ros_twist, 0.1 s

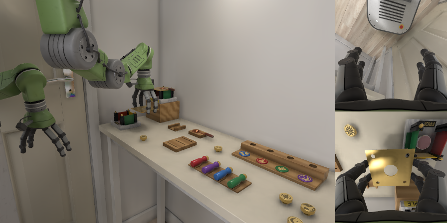R 553 -187 100, 0 -1 -100, 52 85 0, 91, tips 18 -55 147, 18 53 147, -18 53 147, -18 -54 147. L 168 20 30, 10 3 -99, -19 98 1, 126, tips 18 74 147, 18 -74 147, -18 -74 147, -18 74 147. Base. Camera -368 -613 370, 91 31 -27, 32 -95 1

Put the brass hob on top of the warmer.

right_twist: {linear: {x: 0.014, y: 0.226, z: 0.006}, angular: {x: -0.01, y: 0.02, z: -0.06}}
right_gripper: {position: 0.076}
right_thumb: {thumb_x: 0.000, thumb_y: 0.000, thumb_z: 0.000}
right_index: {index_x: 0.000, index_y: 0.000, index_z: 0.000}
right_middle: {middle_x: 0.000, middle_y: 0.000, middle_z: 0.000}
right_ring: {ring_x: 0.000, ring_y: 0.000, ring_z: 0.000}
left_twist: {linear: {x: 0.000, y: 0.000, z: 0.000}, angular: {x: 0.00, y: 0.00, z: 0.00}}
left_gripper: {position: 0.126}
left_thumb: {thumb_x: 0.000, thumb_y: 0.000, thumb_z: 0.000}
left_index: {index_x: 0.000, index_y: 0.000, index_z: 0.000}
left_middle: {middle_x: 0.000, middle_y: 0.000, middle_z: 0.000}
left_ring: {ring_x: 0.000, ring_y: 0.000, ring_z: 0.000}
cmd_vel: {linear: {x: 0.000, y: 0.000}, angular: {z: 0.00}}
